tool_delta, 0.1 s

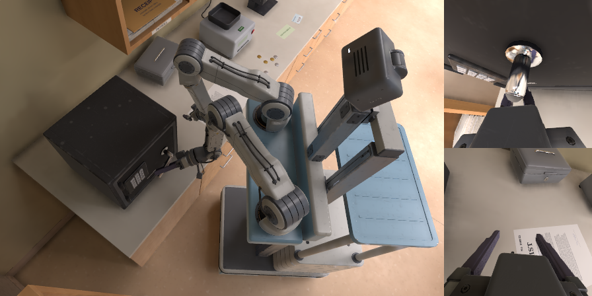R -7 1160 803, -29 76 58, 71 -23 66, 80. L -131 1138 474, -88 40 -26, 12 72 69, 17. Camera 1235, 10 88 46, 99 -12 0

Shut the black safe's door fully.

R500500500 L496525495479491485483
